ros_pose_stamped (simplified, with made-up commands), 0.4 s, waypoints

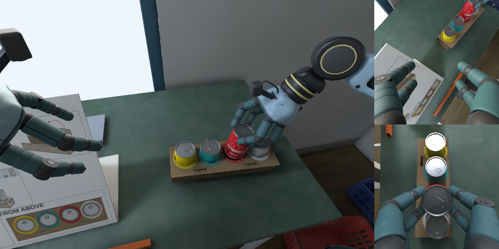R 378 -211 129, 6 50 -87, 100 -8 2, 35, tips 19 -25 130, 19 26 131, -19 26 131, -19 -25 131. L 329 119 259, 29 -41 -87, -82 -58 0, 70, tips 19 42 131, 19 -44 131, -19 -44 131, -19 43 131. Base. Head -12 48. Camera 130 -17 474, 66 -14 -74, -21 -98 0
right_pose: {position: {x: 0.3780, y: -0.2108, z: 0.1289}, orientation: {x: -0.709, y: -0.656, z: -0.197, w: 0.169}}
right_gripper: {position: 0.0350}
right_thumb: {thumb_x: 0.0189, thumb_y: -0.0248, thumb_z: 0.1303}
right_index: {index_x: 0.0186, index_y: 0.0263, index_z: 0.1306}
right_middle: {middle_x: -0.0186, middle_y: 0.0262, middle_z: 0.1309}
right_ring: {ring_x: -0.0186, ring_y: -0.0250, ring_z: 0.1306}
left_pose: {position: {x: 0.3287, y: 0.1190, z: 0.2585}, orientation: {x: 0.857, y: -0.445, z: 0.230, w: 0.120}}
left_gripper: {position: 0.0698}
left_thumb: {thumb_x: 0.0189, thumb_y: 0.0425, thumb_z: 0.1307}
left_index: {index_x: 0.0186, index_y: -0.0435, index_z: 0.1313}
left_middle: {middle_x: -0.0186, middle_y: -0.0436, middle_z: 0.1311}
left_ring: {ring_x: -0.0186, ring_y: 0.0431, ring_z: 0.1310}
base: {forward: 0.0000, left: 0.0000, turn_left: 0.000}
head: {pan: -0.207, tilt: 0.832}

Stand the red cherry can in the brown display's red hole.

right_pose: {position: {x: 0.3777, y: -0.2106, z: 0.1185}, orientation: {x: -0.711, y: -0.659, z: -0.187, w: 0.158}}
right_gripper: {position: 0.0202}
right_thumb: {thumb_x: 0.0184, thumb_y: -0.0041, thumb_z: 0.1226}
right_index: {index_x: 0.0196, index_y: -0.0056, index_z: 0.1167}
right_middle: {middle_x: -0.0176, middle_y: -0.0058, middle_z: 0.1169}
right_ring: {ring_x: -0.0176, ring_y: 0.0049, ring_z: 0.1176}
left_pose: {position: {x: 0.3283, y: 0.1190, z: 0.2586}, orientation: {x: 0.857, y: -0.445, z: 0.230, w: 0.120}}
left_thumb: {thumb_x: 0.0189, thumb_y: 0.0420, thumb_z: 0.1307}
left_index: {index_x: 0.0186, index_y: -0.0432, index_z: 0.1313}
left_middle: {middle_x: -0.0186, middle_y: -0.0432, middle_z: 0.1311}
left_ring: {ring_x: -0.0186, ring_y: 0.0428, ring_z: 0.1310}
head: {pan: -0.206, tilt: 0.832}
